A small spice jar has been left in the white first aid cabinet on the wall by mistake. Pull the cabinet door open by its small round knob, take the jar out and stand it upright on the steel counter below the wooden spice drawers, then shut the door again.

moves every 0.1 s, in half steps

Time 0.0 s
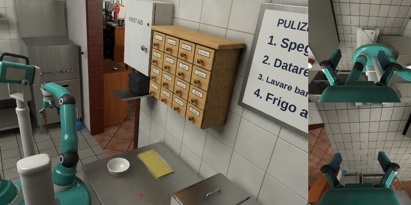C524 R328717640500600500416500446096e379662589 L260674564500600500584500554096e280653507

R501498498 L501498498
R501492498 L501492498
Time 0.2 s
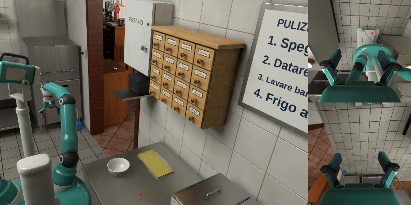C524 R328717640500600500416500446096e379662589 L260674564500600500584500554096e280653507

R500478500e500482500 L501478498e500482500
R500464500e500464500 L500464500e501464498
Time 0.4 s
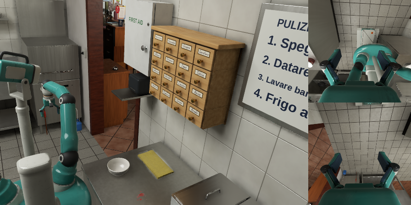C524 R328714641500600500416500446096e379660589 L260671564500600500584500554096e280652507

R501452498e500456500 L501452498e499456502
R501448498e498458499 L501446498e501460503
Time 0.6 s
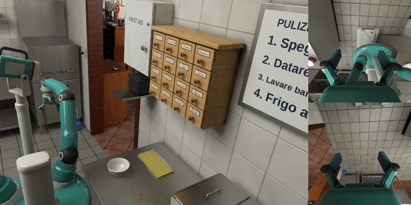C524 R328709640500600500416500446096e379656589 L260665564500600500584500554096e280647507

R501448498e500458500 L500448500e502458501
R500452500e500458500 L500452500e501456498
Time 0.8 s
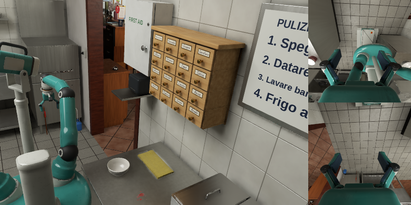C524 R328703640500600500416500446096e378651589 L260660564500600500584500554096e280642507

R500454500e500458500 L501454498e501456498
R501462498e502458501 L501462498e500456496
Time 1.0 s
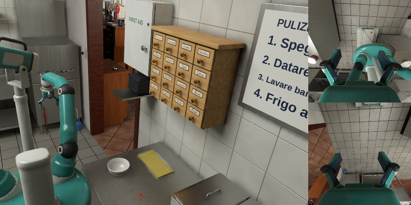C524 R328698640500600500416500446096e378646589 L260655564500600500584500554096e280637507

R501478498e502468501 L500476500e499466493
hold
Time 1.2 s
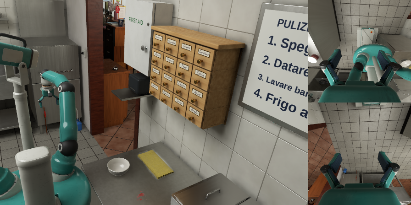C524 R328697640500600500416500446096e379642589 L260654564500600500584500554096e280633507

L501498498
hold
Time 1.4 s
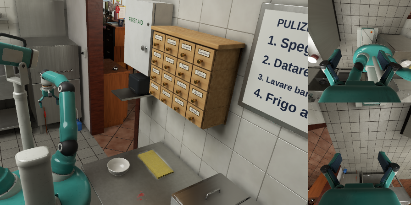C524 R328697640500600500416500446096e379642589 L260654564500600500584500554096e280633506

hold
hold
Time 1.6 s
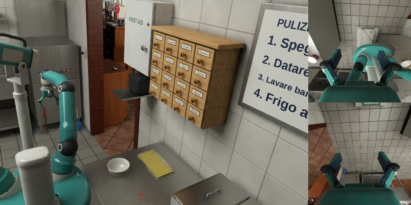C524 R328697640500600500416500446096e379642589 L260654564500600500584500554096e280633506

R526480506506500496464
R550462515513500490500
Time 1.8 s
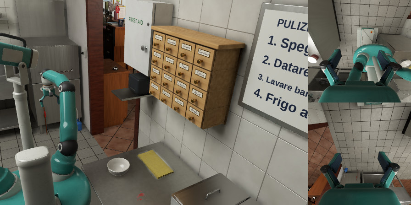C524 R332694642502600503416504446095e380641589 L260654564500600500584500554096e280633506

R571448521517500485500 L503496499
R583440524520500482500
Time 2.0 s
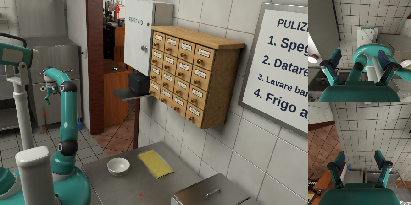C524 R340689644508599510416512447074e383639587 L260654564500600500584500554096e280633507

R589436526522498483500
R589436526523498481500
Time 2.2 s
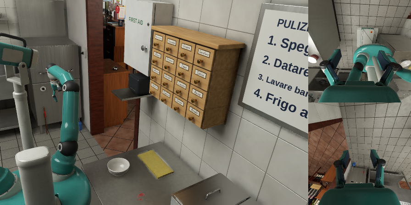C524 R347683647512598516417519447060e387637584 L260654564500600500584500554096e280633507

R590436524521500481500
R590434523521500481500
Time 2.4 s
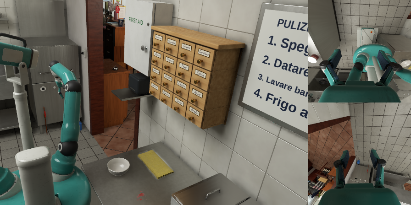C524 R360675650521594526420532450060e391636581 L260654564500600500584500554096e280633507

R589434520522500479500
R589434516522500479500
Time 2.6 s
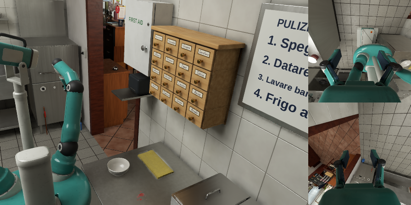C524 R370668652528590534422542453060e395634578 L260654564500600500584500554096e280633507

R590432514520500478500
R591432510520502478500
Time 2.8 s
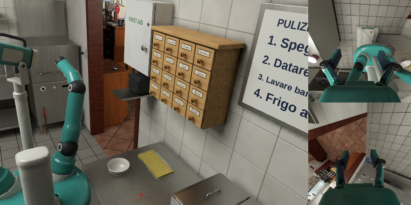C524 R380660654535585541426551456060e398633575 L260654564500600500584500554096e280633507

R590432507520502478500
R589430505518500477500
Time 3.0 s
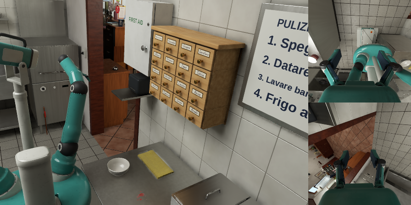C524 R390653655541578546431560461060e402633572 L260654564500600500584500554096e280633507

R588430502516502476500
R588430498516502476500
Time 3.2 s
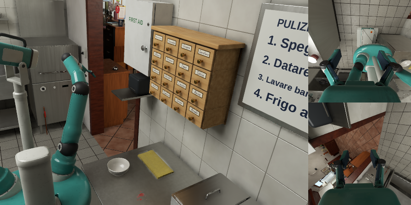C524 R400646655548571551436568465060e405632570 L260654564500600500584500554096e280633507

R588430496517502475500
R587428493517504475500
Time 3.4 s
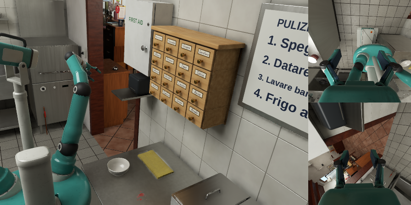C524 R410638655555563555443576470060e408632567 L260654564500600500584500554096e280633507

R586428491517504475500
R585428488515504474500
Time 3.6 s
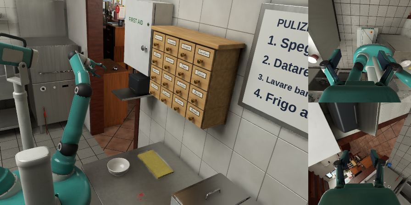C524 R419630654561554557450583476060e411632564 L260654564500600500584500554096e280633507

R585428484515504474500
R585426479515504474500
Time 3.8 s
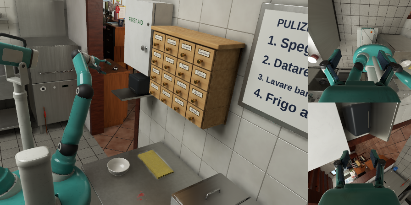C524 R429622652567544559458589481060e413632561 L260654564500600500584500554096e280633507

R582426476513504473500
R580426475512506472500
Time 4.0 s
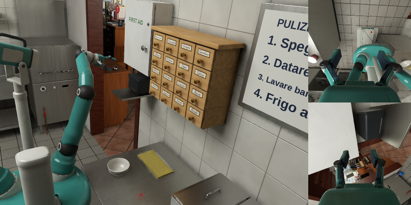C524 R438614649572535560467593486060e416632557 L260654564500600500584500554096e280633507

R579426472512506472500
R578424470512506472500
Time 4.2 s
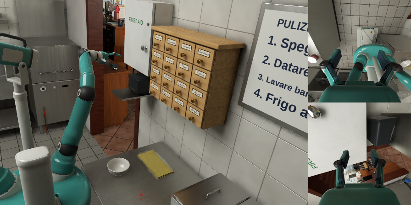C524 R447606646577524560476597491060e417632555 L260654564500600500584500554096e280633507

R577424465512506472500
R577426465512506472500
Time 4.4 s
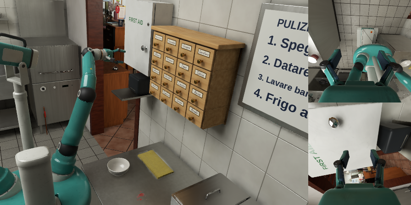C524 R453600643579516559484599494060e418632552 L260654564500600500584500554096e280633507

R575426466512506472500
R570430468511506474500
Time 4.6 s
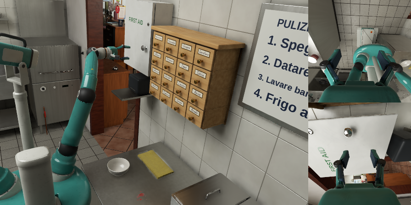C524 R464590639582503557497600500060e418631549 L260654564500600500584500554096e280633507

R555444473508506480500
R538460481506504485500
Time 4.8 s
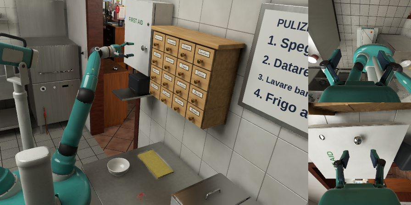C524 R469586637583497555502600502060e418631548 L260654564500600500584500554096e280633507

R519478491
hold
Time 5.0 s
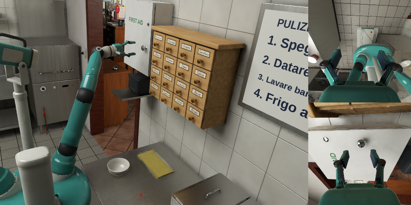C524 R471583635583494555505600503060e417631548 L260654564500600500584500554096e280633507

R500498500
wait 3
R502498501
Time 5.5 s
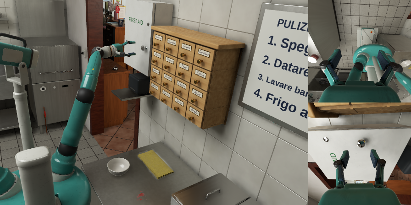C524 R471583635583494555505600503060e417631547 L260654564500600500584500554096e280633507

hold
hold
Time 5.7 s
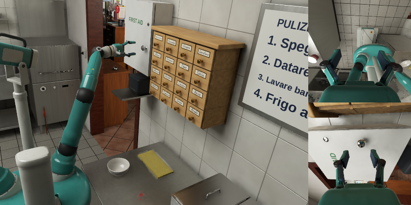C524 R471583636583494555505600503060e417631548 L260654564500600500584500554096e280633507

hold
R520500510501500498500
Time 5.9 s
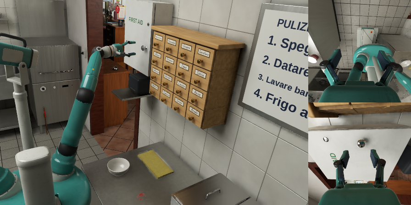C524 R472583636583493555506600503060e417631548 L260654564500600500584500554096e280633507

R539502521
R553504529502502501500
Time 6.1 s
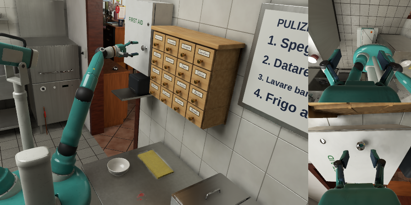C524 R477584639583493555506600504060e416631550 L260654564500600500584500554096e280633507

R557500530
R547498526
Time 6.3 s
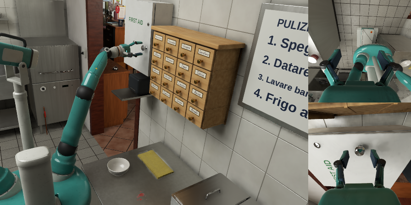C524 R483584643584493554506600504060e415631556 L260654564500600500584500554096e280633507

R535496519501500498500
R520494510
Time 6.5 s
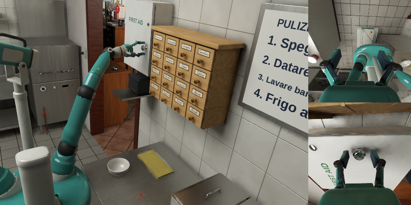C524 R486584644584492554506600504060e415632560 L260654564500600500584500554096e280633507

hold
hold
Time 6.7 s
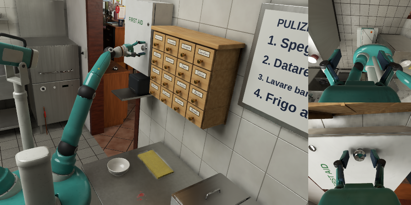C524 R486584645584492554506600504060e415632562 L260654564500600500584500554096e280633507

R499498497500500500470
R501498498
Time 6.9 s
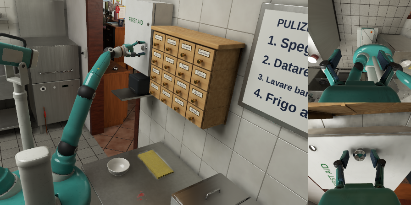C524 R486584645584492554506600504059e415632561 L260654564500600500584500554096e280633507

hold
hold
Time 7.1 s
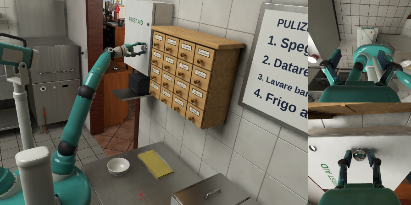C524 R486584645584492554506600504038e415632561 L260654564500600500584500554096e280633507

hold
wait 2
R500498500500500500495
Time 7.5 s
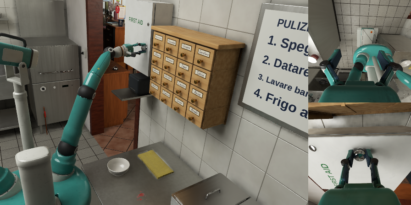C524 R486584645584492554506600504033e415632561 L260654564500600500584500554096e280633507

hold
hold
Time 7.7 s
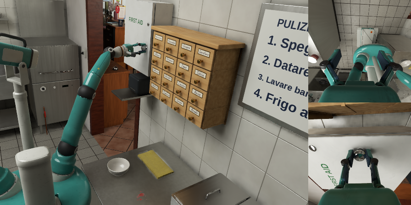C524 R486584645584492554506600504033e415632561 L260654564500600500584500554096e280633507

hold
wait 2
R476498490
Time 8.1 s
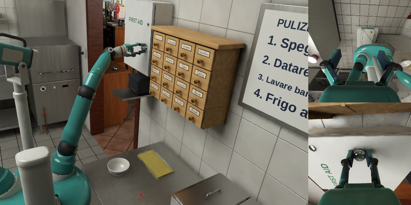C524 R486584644584492554506600504033e415632561 L260654564500600500584500554096e280633507

R450498479
R429498473
